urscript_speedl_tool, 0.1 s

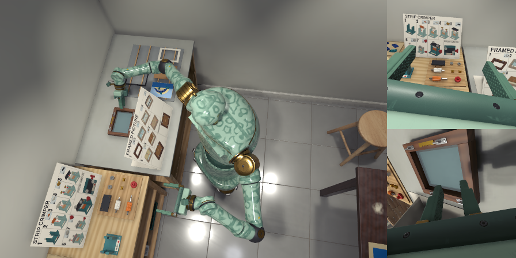R -573 1580 740, -9 79 -60, 11 61 79, 28. L -229 1264 126, -96 19 19, 21 14 97, 110. Base. Camera 1659, -7 94 34, 100 7 0

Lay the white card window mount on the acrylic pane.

speedl(in_tool([0.003, 0.001, -0.010, 0.00, 0.00, 0.00]), a=5) # right
rq_move(191) # right
speedl(in_tool([0.000, 0.000, 0.000, 0.00, 0.00, 0.00]), a=5) # left
rq_move(0) # left
set_base([0.000, 0.000, 0.00])
